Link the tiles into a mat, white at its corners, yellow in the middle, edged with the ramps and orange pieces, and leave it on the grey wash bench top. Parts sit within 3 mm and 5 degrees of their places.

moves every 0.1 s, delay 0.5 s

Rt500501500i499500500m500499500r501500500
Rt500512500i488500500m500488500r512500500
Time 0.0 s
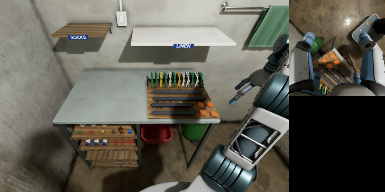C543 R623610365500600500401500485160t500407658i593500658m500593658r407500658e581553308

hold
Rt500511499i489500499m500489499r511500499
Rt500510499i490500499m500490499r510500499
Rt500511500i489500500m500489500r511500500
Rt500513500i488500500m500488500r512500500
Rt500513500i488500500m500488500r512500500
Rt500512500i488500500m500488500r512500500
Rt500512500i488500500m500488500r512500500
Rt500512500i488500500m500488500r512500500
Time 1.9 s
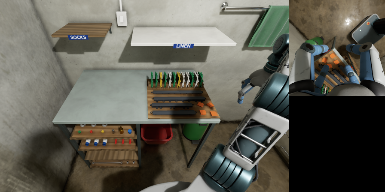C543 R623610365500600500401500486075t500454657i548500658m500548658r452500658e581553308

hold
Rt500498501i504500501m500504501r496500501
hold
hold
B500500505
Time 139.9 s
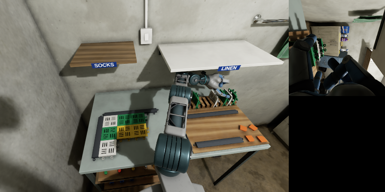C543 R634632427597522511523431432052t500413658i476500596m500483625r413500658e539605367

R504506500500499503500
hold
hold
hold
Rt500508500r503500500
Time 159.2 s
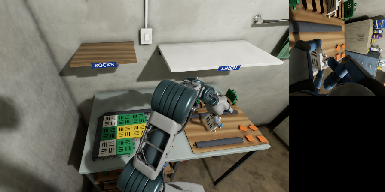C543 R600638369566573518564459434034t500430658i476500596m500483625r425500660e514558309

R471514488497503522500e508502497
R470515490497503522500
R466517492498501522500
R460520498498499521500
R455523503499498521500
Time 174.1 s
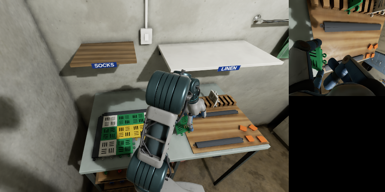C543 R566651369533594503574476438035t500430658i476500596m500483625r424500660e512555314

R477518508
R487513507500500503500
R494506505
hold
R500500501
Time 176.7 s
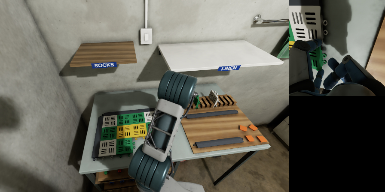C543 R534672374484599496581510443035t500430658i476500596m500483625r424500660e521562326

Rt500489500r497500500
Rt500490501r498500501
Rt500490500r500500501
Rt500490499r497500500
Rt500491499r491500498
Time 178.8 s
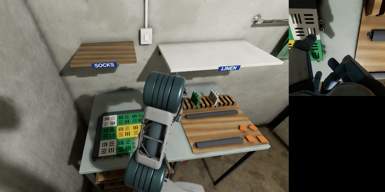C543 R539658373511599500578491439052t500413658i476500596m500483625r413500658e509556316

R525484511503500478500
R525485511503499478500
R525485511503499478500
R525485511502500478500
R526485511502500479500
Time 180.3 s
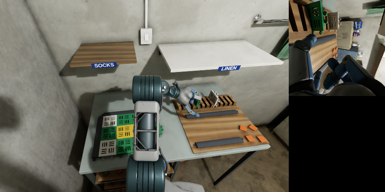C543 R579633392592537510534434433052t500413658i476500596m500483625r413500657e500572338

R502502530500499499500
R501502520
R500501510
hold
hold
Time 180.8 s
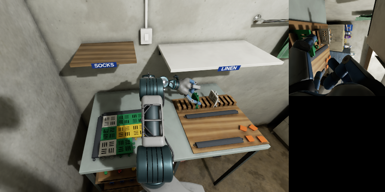C543 R584632415596528510527432432052t500413658i476500596m500483625r413500657e505588356

hold
R502505501
R504510501
R507515502
R507517502
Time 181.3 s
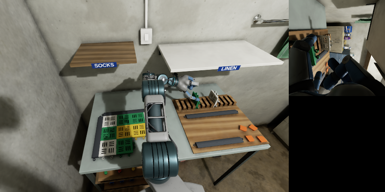C543 R584633420596527510527432432052t500413658i476500596m500483625r413500657e506592360

R506516501
R504511501
R503506500
hold
hold
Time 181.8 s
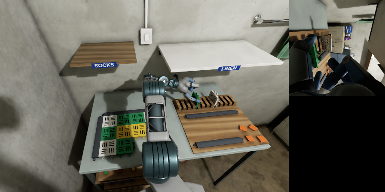C543 R586638421596527511527432432052t500413658i476500596m500483625r413500657e507595361

hold
Rt500508500r509500502
Rr515500503
Rt500509500r515500504
Rt500509499r514500502
Rr511500501
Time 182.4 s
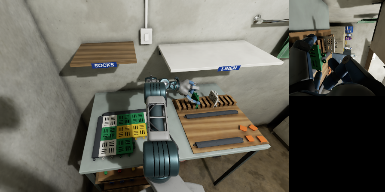C543 R588641421596527511527432432052t500413658i476500596m500483625r413500657e508597362

Rt500508500r510500501
Rt500510500r513500501
Rt500512501r515500501
Rt500514501
Rt500515502
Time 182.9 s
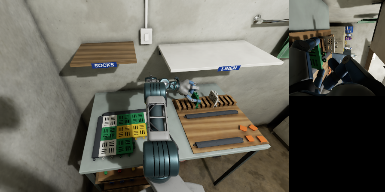C543 R588641421596527511527432432040t500424657i476500596m500483625r428500661e508597362

Rt500516502
hold
hold
R500492500
R500484500
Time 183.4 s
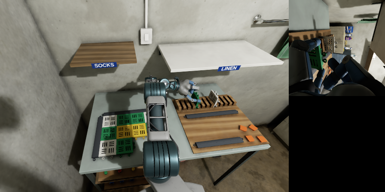C543 R588641421596527511527432432037t500427657i476500596m500483625r427500661e508597362

R500479498
R500479495
R501485486
R503492477
R505496466
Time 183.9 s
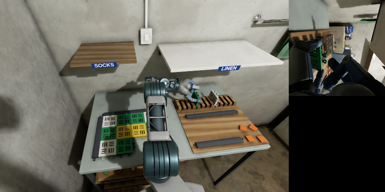C543 R588638421596527511527432432034t500430658i476500596m500483625r425500660e508595362

R506498456
R507498449
R506498446
R501500450500500503500
R494502457499501506500
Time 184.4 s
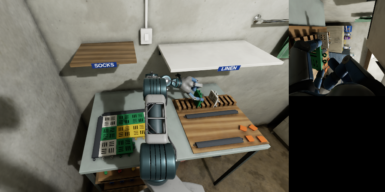C543 R589632412596527511527432432034t500430658i476500596m500483625r425500660e507585354

R485504467498501510500
R478506475498501513500
R472508478497501517500
R467509479497500519500
R465510479497500520500
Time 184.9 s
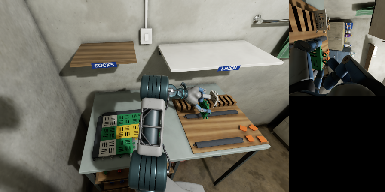C543 R590632387595530511530433432034t500430658i476500596m500483625r425500660e505571337

R465510479497500520500
R466511479497501520500
R466512479497501521500
R465513479497500521500
R465513479497500521500
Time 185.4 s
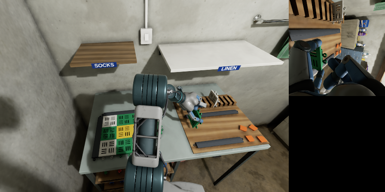C543 R574637374582556510548442435034t500430658i476500596m500483625r425500660e501560320

R466513478497500521500
R466514479497500521500
R465514479497500520500
R465515479496500520500
R466515479496500521500
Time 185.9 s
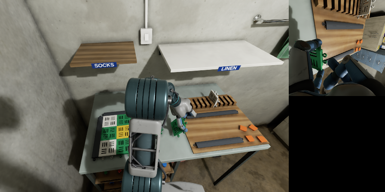C543 R556644363557582507566459437034t500430658i476500596m500483625r425500660e499553305

R467516480497501521500
R465519482497501520500
R464521485497500519500
R468523492498500515500
R473523499499500511500
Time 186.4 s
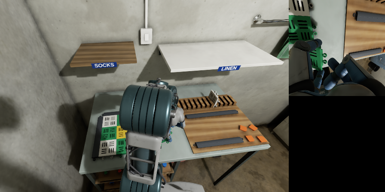C543 R537652351526597502577481439034t500430658i476500596m500483625r425500660e499550294

R480519504e504506515
R488513506500500503500e502506511
R495507503
hold
hold
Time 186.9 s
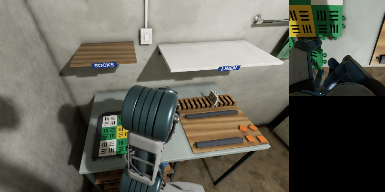C543 R519663345498600498579500439034t500430658i476500596m500483625r425500660e501550296

R500499500
hold
hold
R500502501500499502500
R500504501500498504500
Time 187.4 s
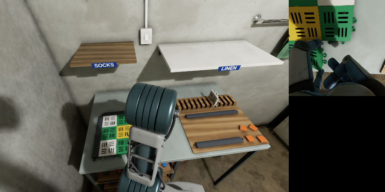C543 R516666347496600498579502439034t500430658i476500596m500483625r425500660e502552299

R501507502499497506500
R501508502499497508500
R501508503499497508500
R501507502499497507500
R500507501
R500507501500499502500
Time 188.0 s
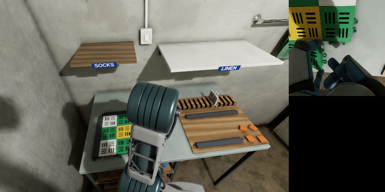C543 R515668347491600497581506441034t500430658i476500596m500483625r425500660e503552301

R499504502
R499502502500499500500
R498500502500500498500
R498499502500500497500
R498498501501500497500
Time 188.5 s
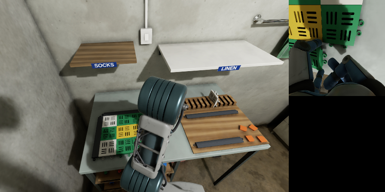C543 R515672348482598495582512444034t500430658i476500596m500483625r425500660e509554307

hold
R500499499500500499500
hold
hold
Rt500490501r497500501
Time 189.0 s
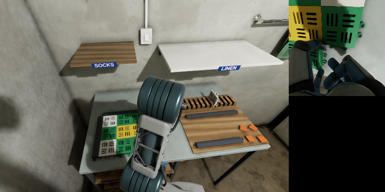C543 R514672349485599495583510445034t500430658i476500596m500483625r425500660e507554307

Rt500491501r498500501
Rt500491501
Rt500490499r497500500
Rt500491499r493500499
Rt500494499r491500498
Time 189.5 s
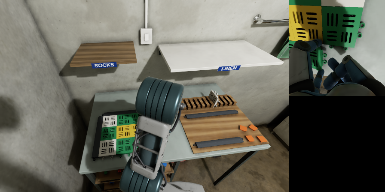C543 R514672349486599495583509445035t500429659i476500596m500483625r424500660e507554307

Rt500498499r493500497
hold
hold
hold
Rt500499500
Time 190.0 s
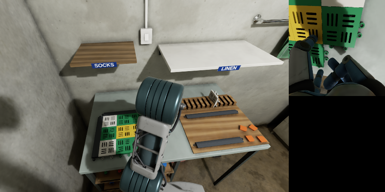C543 R514672349486599495583509445051t500414658i476500596m500483625r417500660e507554307

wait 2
R500492499500502498500
R502484498501503495500
R504476498501504492500
R509473501501505489500
R516476509502504487500
R522482517502502485500
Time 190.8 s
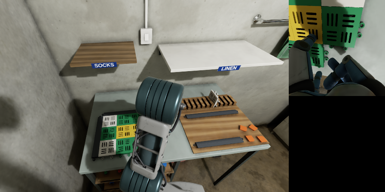C543 R514671348487599495582509444052t500412658i476500596m500483625r413500658e506554305

R530485524502501483500
R534486529502500481500
R537486531502500480500
R537487531502500479500
R537487531503500479500
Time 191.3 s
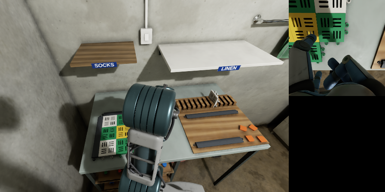C543 R522659352506600499579495439052t500412658i476500596m500483625r413500658e500551297

R537486531503499479500
R538486532503499478500
R538487532503500478500
R538488531503500479500
R538487531503500479500
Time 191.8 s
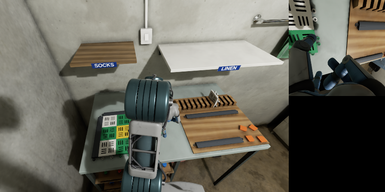C543 R541652367539592503573471438052t500413658i476500596m500483625r413500658e499554308

R538488531503499479500e501524535
R538488532503499478500
R538488531503500478500
R539488532502500479500
R540488532502499479500
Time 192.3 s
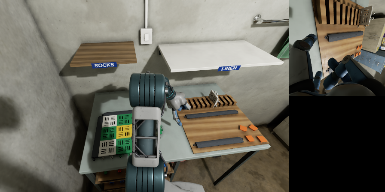C543 R561644383569572507558450436052t500413658i476500596m500483625r413500658e500561325

R541488532503499479500
R543490533503499480500
R546493535502499483500
R548496534501499486500
R547499532501499490500
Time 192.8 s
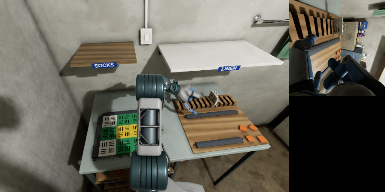C543 R581636399590542509537435433052t500413658i476500596m500483625r413500658e503575344

R542501529501499494500
R535502524501499497500
R526502517500499498500
R518502511
R509502506
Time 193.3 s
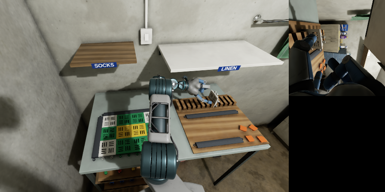C543 R604632416598517510519430431052t500413658i476500596m500483625r413500658e517593361

hold
R500500501
hold
hold
R502505500
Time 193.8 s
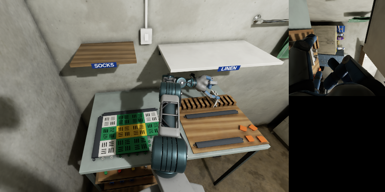C543 R616632424599514510517430431052t500413658i476500596m500483625r413500658e527601367

R503511500
R506516501
R506518501
R506515501501499500500
R504511500
R502506500
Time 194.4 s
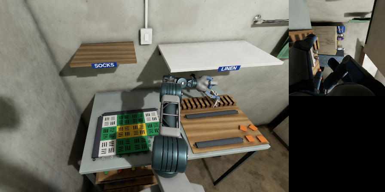C543 R617635424599514510517430431052t500413658i476500596m500483625r413500658e527602367

hold
hold
hold
Rt500508500r503500500
Rr515500503
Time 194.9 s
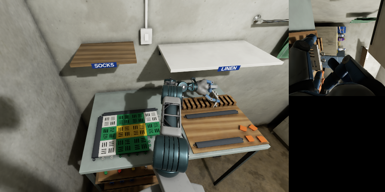C543 R619641425598513511517430430052t500413658i476500596m500483625r413500658e529606368

Rt500509500r515500504
Rt500509500r515500503
Rr511500501
Rt500507499r509500500
Rt500508499r511500501
Rt500511499r515500501
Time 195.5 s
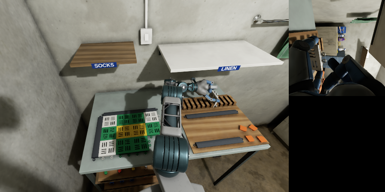C543 R619641425598513511518430431044t500421658i476500596m500483625r423500660e529606368

Rt500513500
Rt500513501r516500501
Rt500514502
hold
hold
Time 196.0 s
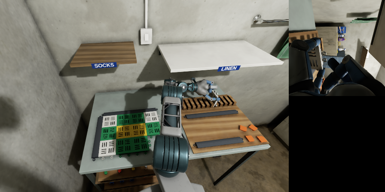C543 R619641425598514511518430431038t500426656i476500596m500483625r428500661e529606368

R500492500
R500484499500501500500
R500479498
R501478495
R502484487
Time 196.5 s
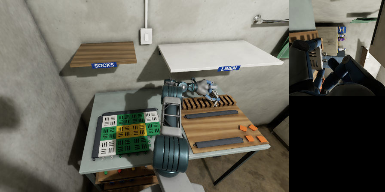C543 R619641425598513511518430431036t500429657i476500596m500483625r426500660e529606368

R503491478
R504497466
R505497456
R506497449
R506498447499501501500
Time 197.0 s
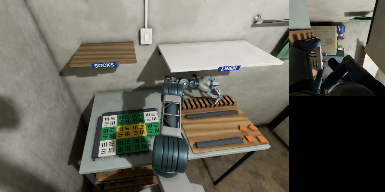C543 R620632422599513511517430430035t500429657i476500596m500483625r426500660e529599366

R501500450499501503500
R493502457499501506500
R482503466498501510500
R475505474498501513500
R467507478498501516500
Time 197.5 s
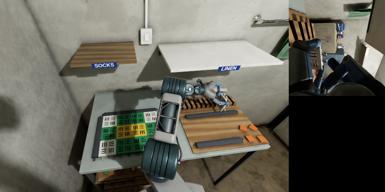C543 R622631400598514511517430431035t500429657i476500596m500483625r426500660e527584354

R462508478497501519500
R459509478497500520500
R460509478497500521500
R460510479497501521500
R460510479497501521500
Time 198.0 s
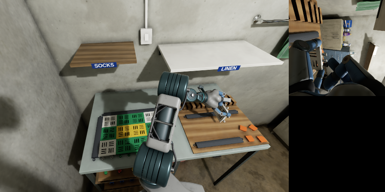C543 R612634383594531510530433432035t500429657i476500596m500483625r426500660e520569339

R459511479497501521500
R459512478497500521500
R460512479497500520500
R460513479497500520500
R460514479497500521500
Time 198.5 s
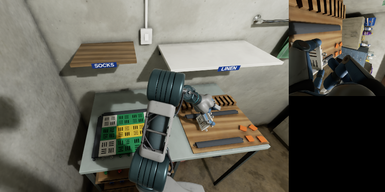C543 R591639371578563508552444435035t500429657i476500596m500483625r426500660e511557321

R460514478497501521500
R460514479497501521500
R460515480497500521500
R459518481497500521500
R459521484498500519500
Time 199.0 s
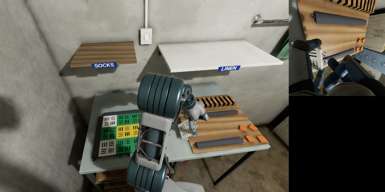C543 R569647359551586504568463437035t500429657i476500596m500483625r426500660e507552307

R464522492498500515500
R471522499498500511500
R480518504499500506500
R488513505500500503500
R494506503
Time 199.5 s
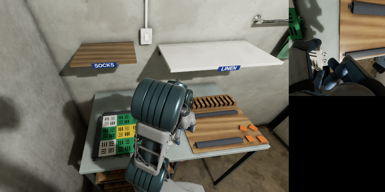C543 R547656349519598500577485438035t500429657i476500596m500483625r426500660e505550299

hold
hold
hold
R501502501500499502500e502502502
R501505501499498504500e504504505
